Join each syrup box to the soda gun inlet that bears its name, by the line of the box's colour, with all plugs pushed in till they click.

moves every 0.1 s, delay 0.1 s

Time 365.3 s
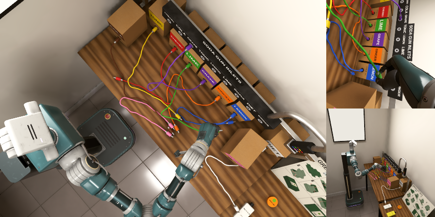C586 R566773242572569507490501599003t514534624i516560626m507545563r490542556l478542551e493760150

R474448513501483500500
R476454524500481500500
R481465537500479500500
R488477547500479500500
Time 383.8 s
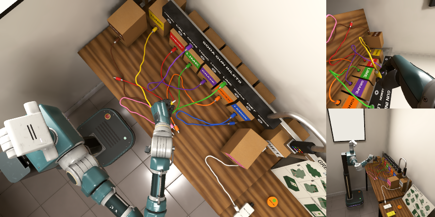C586 R517751274555570546435500576002t514535624i515561626m507545562r490543555l478542550e498721157

R520497553
R522501552
R524506551
R526511548
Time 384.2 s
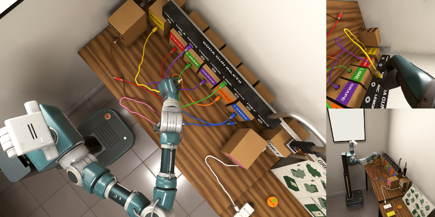C586 R525750296554570547434500575002t513535624i515561626m507545562r490543555l478542550e506710178

R528517543e514502545
R527519535e511506538
R521516524e508509527
R513511514e506510516
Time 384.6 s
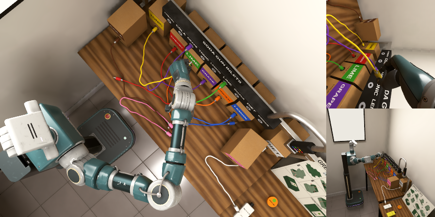C586 R536757313554570547434500575002t512535624i515561626m507545562r490543555l478542550e510712195

R505505505t506532485i507466482e504507507
R501501501t505524490i505473487r499501500e502504502
Rt504516494i504480492m500501499r499501499l500501500
Rt504515495i503482493m500501500r500501500
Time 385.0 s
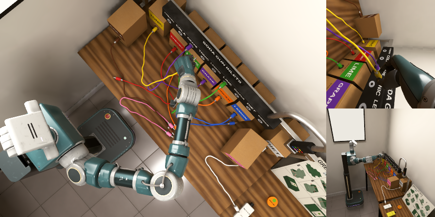C586 R539759315554569547434500576003t512535624i516561626m507545562r490543555l478542550e511713196

hold
hold
hold
R498500500
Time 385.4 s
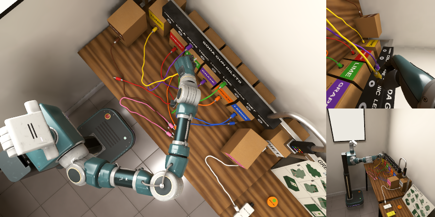C586 R539759315554569547434500576004t513534624i517560625m507546562r490544555l478543550e511713196

hold
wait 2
R503504502498500502500
R508510504496501505500
R512515506494502507500t505517495i502483494l501499500
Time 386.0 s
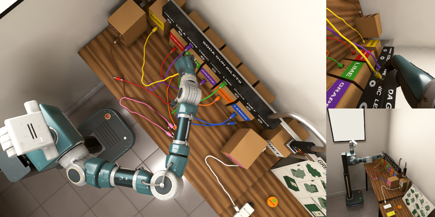C586 R541761315552572545435500576004t513534624i517560625m507546562r490544555l478543550e512714199

R513515507493502507500
R512514508494502506500e502505523
R511511508495502505500e500501523
R508506508497501503500e499499519
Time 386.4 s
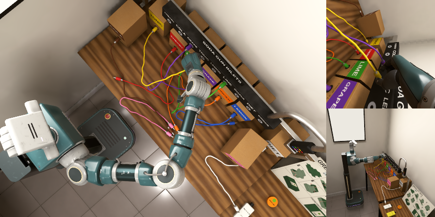C586 R546767318547580538437500578004t515534624i517561626m507546562r490544556l478542550e513716205

R506501508e499499515
R504499505e500500510
R504497504e500501507
R505498504t500521492i502480491e500502506
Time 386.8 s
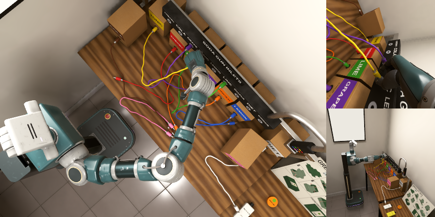C586 R548768320545581536437501578004t517534625i517560626m507546562r490544556l478542550e512715211

R505499505t499524490i503476489e500502507
R505501505t498527489i504473488e499500506
R505501506t498530487i506471486
Rt498533484i506468483
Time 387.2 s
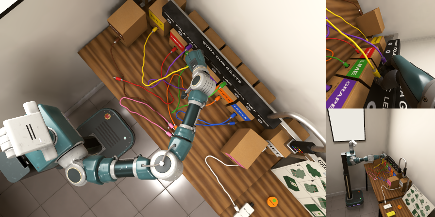C586 R549768321545582536437501578003t520534624i516559625m507546562r490544556l478542550e512714213

R505500504t497535483i506467482
hold
R506499503
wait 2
Rt495534483i506466481
hold
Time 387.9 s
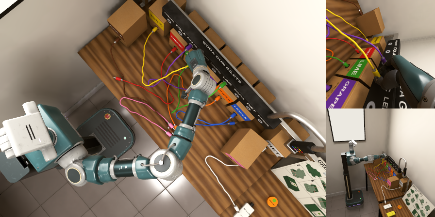C586 R549768321545582536437501577003t520535624i516560625m507546562r490544556l478542550e512714214

hold
R503498500501496499500e501503498
R502497496501492499500
R501497496501493499500t494534483e502503496
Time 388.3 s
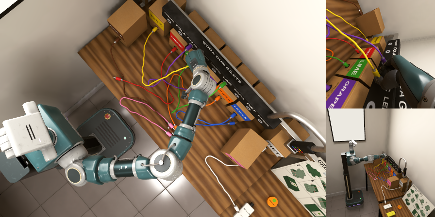C586 R549767320544582538434501575002t519535624i517559625m507546562r490544556l478542550e512715213

R501498499e501501499
R500500501t507525487i504477487m500499501e500500503
R501499502t510513494i502493497e499500506
R500498503t506484510i495522513m499498512r500497511l501497509
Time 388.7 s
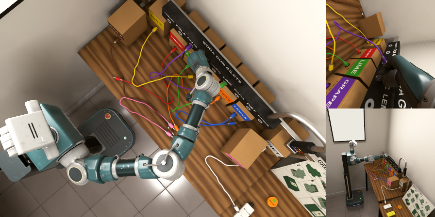C586 R550767320543581540431500572000t509557615i520533612m507546562r490544556l478542550e512715213

R499498503i496520512m499498512
R500498502i497515509
R502500501t506490505i498510506
Rt505493503i499509503m500500501r500500499l500501500
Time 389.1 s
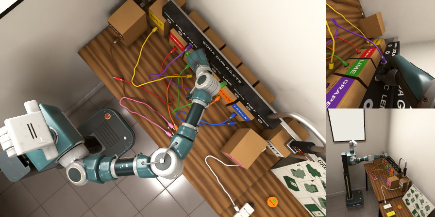C586 R550767321542581540431501572000t510553620i519541621m506544573r490541566l479539559e511714214

Rt505494503i500507503m500500498r500500497l500501498
Rt505489505i500508503
R499500500500500500500t504490506i500507502m500499500r500500499l500500499
R499500500t504490506i500507501m500499501r500500501l500500501
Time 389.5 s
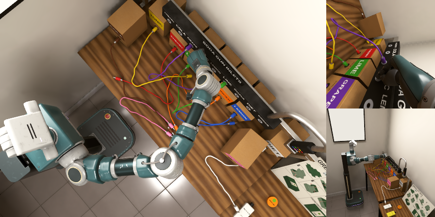C586 R550767321542581540431501572000t509553619i519544623m506544572r490541564l479540558e512715214

Rt504495503i501503500m500499501
Rt504497502m500499498r500500499l500500499
Rt503497502i501503502m500499497r500500497l500500498
R497500498500501499500m500500497l500500498
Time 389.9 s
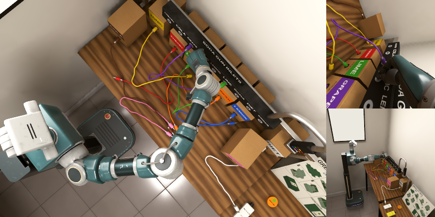C586 R550767321542581540430500572000t509553621i520543622m506545572r490541564l479539558e512715214

R489498492501501498500i501503502l500501498e502500485
R481493488503502496500t502492502i501506503l501500499e500496473
R474485488507503493500i501507503m500498500r500500501l501500501e497489468
R474481492509503491500t502493502m500498501r500500503l500499503e494484473
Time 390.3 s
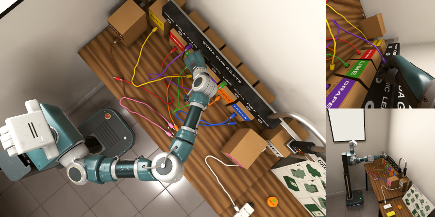C586 R547766319545579541431501573000t509550623i521545623m506545571r490541562l478540556e512714208

R479485495507503493500t502499500i501500500m500499501r500500502l500500502
R487492498504502496500m500500499r499500500l500500499
R494497500502501498500m500500498r500500498
R498499500m500500498
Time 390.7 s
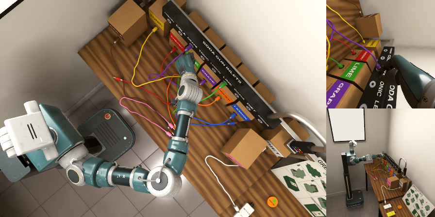C586 R539760316554570547434500575000t510546623i522548625m506544571r490541563l479539557e509707200

Rt502501500m500500498r500501498
Rl500501499
hold
Ri499499499r500500499
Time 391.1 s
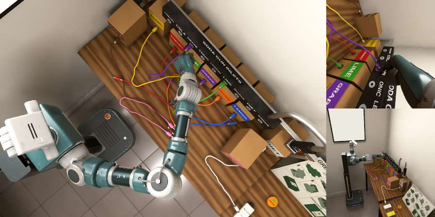C586 R539760316554570547434500575000t510547623i522548625m506544569r490541561l478540555e509707200

R498499500
Rm500500499
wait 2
R498499499
R500498495500501499500
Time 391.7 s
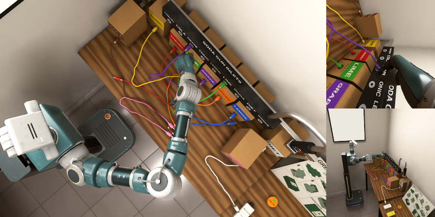C586 R539760316554570547434500575000t510547623i521548624m506544568r490541561l478540555e509707200

R504496485499502499500
R508493473498503499500
R511491461496505499500
R512489451496507498500i500499500e492500461
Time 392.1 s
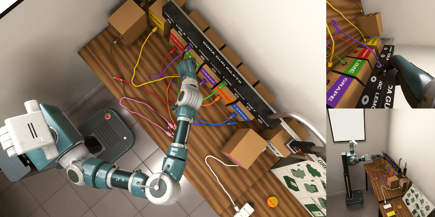C586 R542758309556570544437502577000t510547623i521548624m506544568r490541561l478540555e508706195

R511489442496508498500e489503453
R509492436496509499500e486508448
R506495433496510500500e483512446
R501499434497511501500e482521445
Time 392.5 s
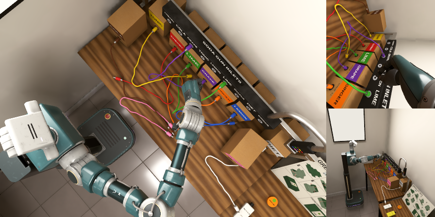C586 R547754284562570534446508584000t510547623i522548625m506544568r490541561l478540555e503706176

R495504437498511502500e480528446
R489508444499511503500e481536452
R484511454501510503500e482543458
R481512466502509503500
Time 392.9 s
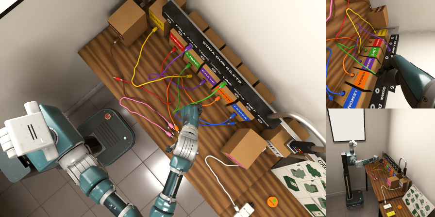C586 R546756259565573523459507591000t510547623i521548624m506544568r490541561l478540555e495716155

R478513477503508503500
R477512487504506503500
R476509495505505502500
R477506501506503501500
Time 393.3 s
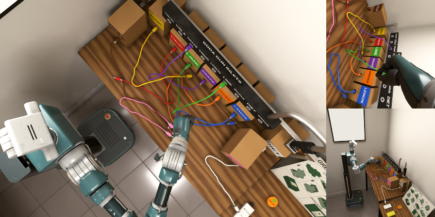C586 R536761250564574521469500595000t510547623i521548624m506544568r490541561l478540555e489740143

R479502506506502500500
R482501508505502500500e501540504
R486499507504501500500e503538509
R489498507503500500500e504531510
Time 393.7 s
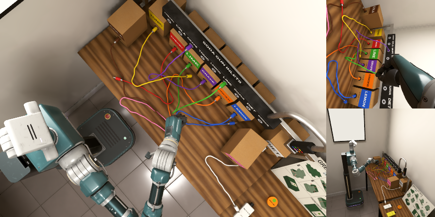C586 R530762252565572524472493596000t510547623i521548624m506544568r490541561l478540555e488749142

R493499505
hold
hold
hold
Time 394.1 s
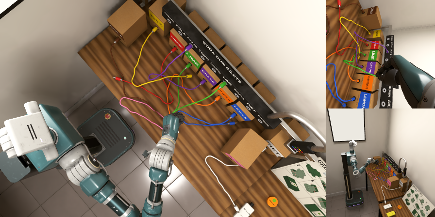C586 R528762254565572526472491596000t510547623i521548624m506544568r490541561l478540555e489755145

R498504508t501499500i501500500
R498510513500501500500t501492501i499506501m500500503r500500502l500500501e507505509
R497516522499501500500t501484502i498514502m500500505r500498503l500500502e515536525
R495523535498500500500t502482502i498518501m500500506r500498504e523556544
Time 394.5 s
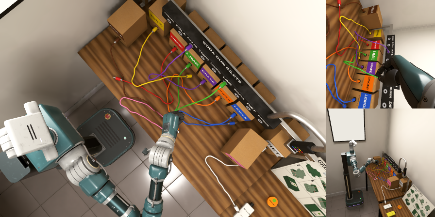C586 R528766257565572525473492596000t510540624i521553625m506544571r490541562l478540556e492759149

R495528544497500500500i498513500r500499503l500500502e523548551
R495531547496500501500t502494500i498507500e518541552
R497532545496500502500i498502500r500501501
R500532544495499502500i498501500r500501501l501499502
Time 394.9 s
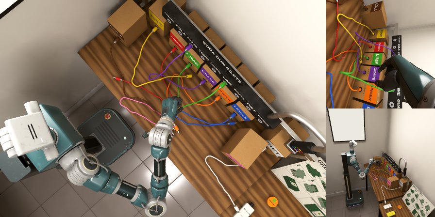C586 R527778275563575521473496596013t512528625i518567626m506544574r490540565l478540558e501777171

R505533543494499503500t501500500i498500500
R510533542494498505500t501500500l500499501
R513534541493498505500t501500500
R515535539493498505500t501500500i499500500
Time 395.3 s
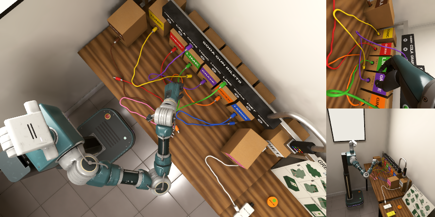C586 R531791290559579516471502596013t513527625i517567626m506544574r490540566l478539560e503784185

R516536538494498505500l501500500
R517538535496499505500t502500500
R517539531497499504500t501500500i499499500
R516539527498500502500
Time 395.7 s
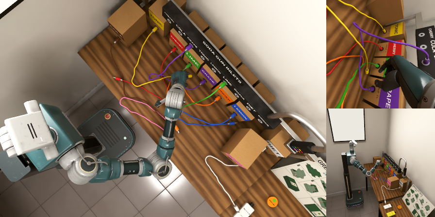C586 R537806305552585510469508595013t515527625i516567626m506544574r490540566l479539560e504787202

R514536523499500501500
R511527516500500501500
R507517510
R503507504
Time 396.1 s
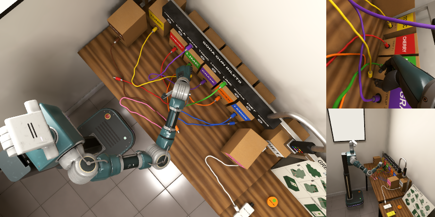C586 R543820313550586509468509594012t515528625i515566626m506544574r490540566l479539560e502790213

hold
hold
hold
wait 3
R500508501500501500500
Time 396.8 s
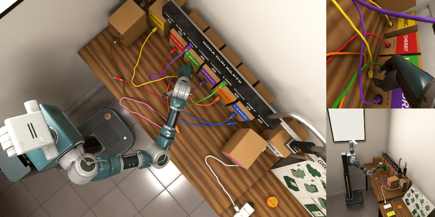C586 R544821314550586509468509594012t515528625i515566626m506544574r490540566l479539560e501790213

R501516502500502500500
R501521503500503500500
R501519504
R501517503500501500500
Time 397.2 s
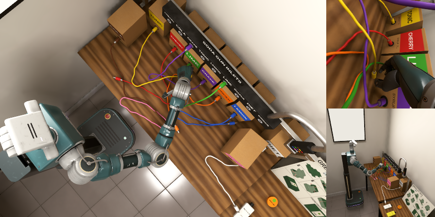C586 R544827314550586508471508595012t515528625i515566626m506544574r490540566l479539560e500792214

R500514502
R500512502
Ri500502500
hold
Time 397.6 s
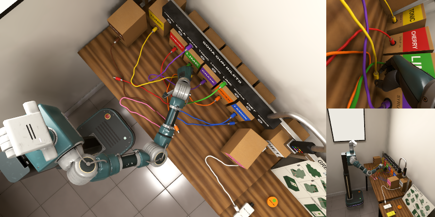C586 R545830315550586509471507596011t515528625i515565626m506543574r490540566l479539560e499793215

hold
Ri500504500
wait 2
Ri500505500
R500508501i500506501
hold
Ri499507501
R497506500
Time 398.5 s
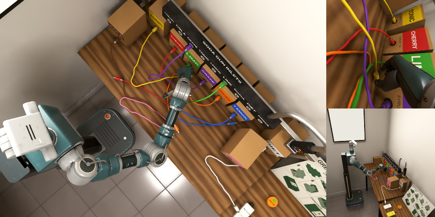C586 R545830315550586510471506595012t515528625i515565625m506544574r490540566l479539560e499793215

R494503499i500507501
R493502497497501499500
R493503495
R495505492
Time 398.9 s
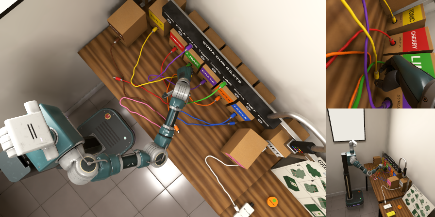C586 R544830314550586509472507596013t515528625i515568626m506544575r490540566l479539560e499794214

R496506490
R497506493i501500500
R500505498i501498500
R502504502i501497500
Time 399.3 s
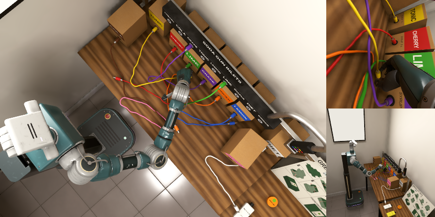C586 R544831312550586508472508596015t515528625i514571626m506544575r490540566l479539560e499794212

Ri501497500
R501503501i501497500
Ri501497499
Ri501496499
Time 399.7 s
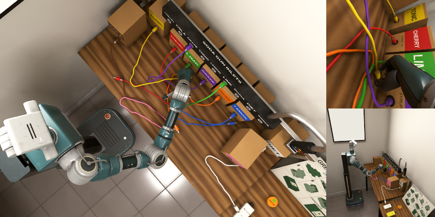C586 R545831313550586508471508596014t515527625i515568626m506544574r490540566l479539560e499794212

hold
hold
Ri500498500
R499505500
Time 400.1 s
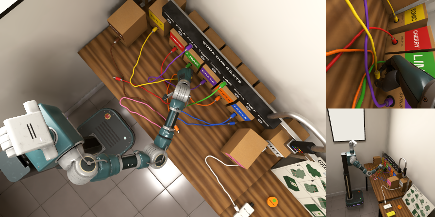C586 R545831313550586508471508596013t515527625i516567625m506544574r490540566l479539560e499794212

R498507500
Ri500498500
Ri500498500
hold
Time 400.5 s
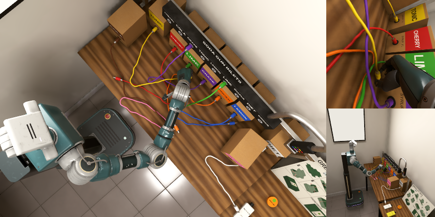C586 R545832313550586509471507596012t515527625i515566625m506544574r490540566l479539560e499794212

hold
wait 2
R499504497
R500504495
R500504495
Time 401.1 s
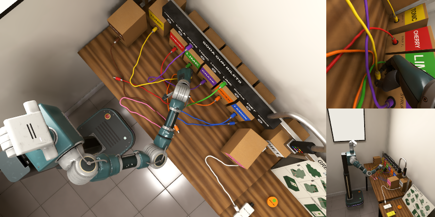C586 R545832313550586509471507596012t515527625i515566626m506544574r490540566l479539560e499794212

hold
hold
hold
Ri500501500
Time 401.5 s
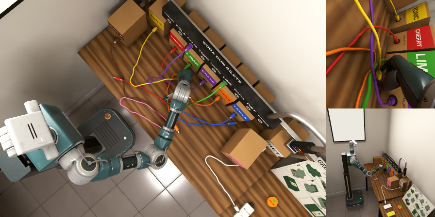C586 R545833311550586507472508596012t515527625i515565625m506544574r490540566l479539560e499794211

hold
hold
hold
hold
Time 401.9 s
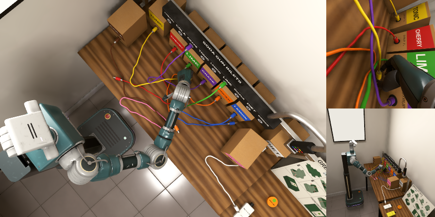C586 R545833311550586507472509596012t515528625i515565625m506544574r490540566l479539560e499794211

Rt500504500i500497500
Rt500506500i500495500
Rt500506500
Rt500506500i501495500
Rt501509498i501492498m500500499
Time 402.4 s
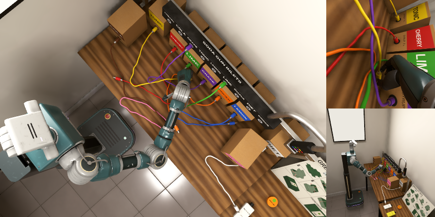C586 R545833312550586507472509596006t515532625i515562626m506544574r490540566l479539560e499794211

Rt502523492i504478492m500500497r500500497l500500498
Rt504535483i506466483
Rt505538481i507463481m500500497r500500497l501500497
Rm500500497r500500497
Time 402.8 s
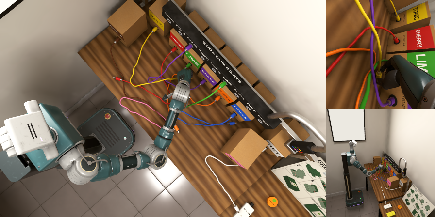C586 R545833311550586507472509596003t514535625i516561626m506544572r490540564l479539558e499794211

Rt506536482m500500497r500500497l501500498
Ri507463480m500500497r500500497l500500498
Rm500500497r500500497l500500498
R498497500
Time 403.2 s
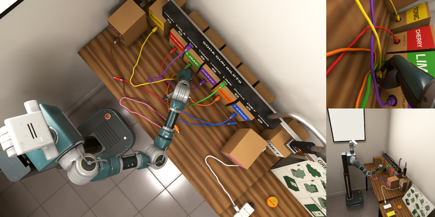C586 R545833312550586507472509596002t513535624i516561626m506544569r490540561l479539555e498794211

R496487498m500500497r500501497l500501498
R493473495502499499500
R487459489504496496500m500500497l500501498
R482451483506493494500
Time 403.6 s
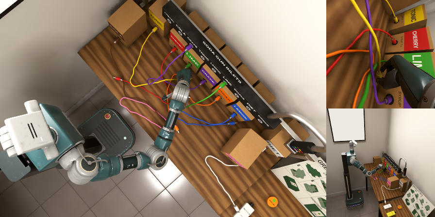C586 R544828311551586508471508595002t513535624i516561626m506544565r491541558l479540553e499793210

R478447481506492493500m500501498r499501499l500501499
R477446483506492493500
R478445487506492494500
R481444490506491494500r500502499
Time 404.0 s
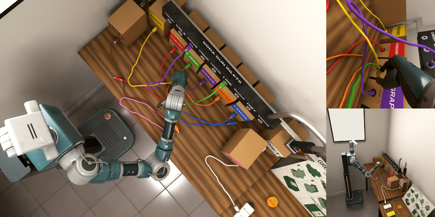C586 R535805304558579522461503592003t513535624i516561626m506545563r490542556l478541551e502788196

R487443494505490494500
R492442499504490495500
R498441506503489496500
R504442512502488497500
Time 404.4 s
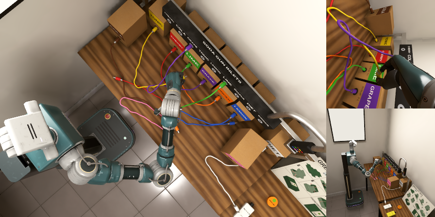C586 R531782303560572535449500586003t513535624i516561626m506545563r490543556l478541551e507780196

R512448519502488498500
R517456524502489498500
R516470523501492499500
R512482518500495499500
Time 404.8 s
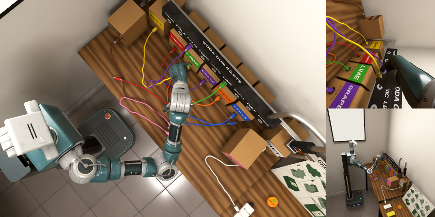C586 R537762311555569546436500577003t513535624i516561626m506545563r490543556l478541551e512770208

R507493510
R502497504
R499499500500500500500
hold
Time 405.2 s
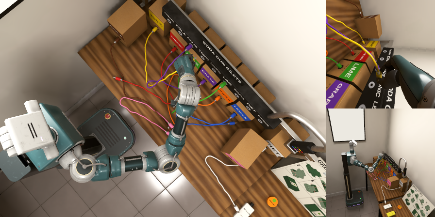C586 R540759315554569548434500575003t513535624i516561626m506545563r490543556l478541551e512768212

hold
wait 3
R504506500501498500500
R510512501501497499500
R514518501501496499500
